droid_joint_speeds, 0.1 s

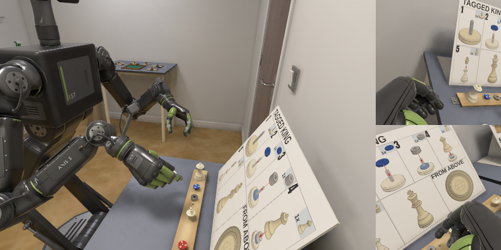R joints 11 30 -18 131 1 -78 100, 502 -202 99, 61 49 -63, 63 -77 2, 20, tips 15 22 125, 16 71 125, 6 43 75, -10 40 66, -21 39 60. L joints 14 25 -18 126 40 -67 60, 448 58 95, 7 -78 -62, -100 -9 0, 42, tips 15 -19 124, 21 -75 125, 4 -75 125, -12 -76 122, -28 -78 109. Torso joints 412. Base. Camera 627 -681 481, -17 89 -43, 98 20 2

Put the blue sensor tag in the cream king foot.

[0.00, 0.00, 0.00, 0.00, 0.00, 0.00, 0.00, 0.80, 0.000, 0.000, 0.000, 0.000, 0.000, 0.000, 0.000, 0.000, 0.000, 0.000, 0.000, 0.000, 0.000, 0.000, 0.000, 0.02, -0.01, -0.01, -0.01, -0.01, -0.01, 0.01, 0.56, 0.000, 0.000, 0.000, 0.000, 0.000, 0.000, 0.000, 0.000, 0.000, 0.000, 0.000, 0.000, 0.000, 0.000, 0.000, -0.001, 0.000, 0.000, 0.00]
